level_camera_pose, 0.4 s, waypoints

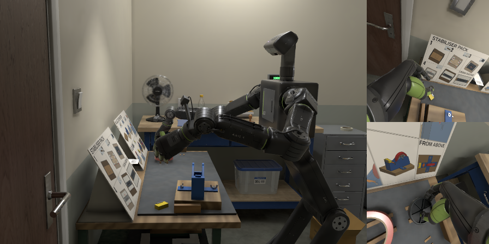R -120 498 2013, 16 97 -19, -66 24 71, 37, tips 15 20 124, 24 72 125, 6 72 125, -10 40 61, -21 39 55. L -64 301 1142, -17 61 77, 90 -23 37, 8, tips 15 -30 124, 15 -63 125, 7 -44 74, -10 -40 66, -21 -39 59. Base. Camera 556, 0 17 99, 100 -2 0
R470625753516597481434524571037t500500500i500500500m500500500r500500500l500500500 L484575535483561577590477537008t500500500i500500500m500500500r500500500l500500500 B500500500

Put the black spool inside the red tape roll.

R470616751516597481434524571022t501511498i499494499m500495499r500500497l500500498 Ll500500499
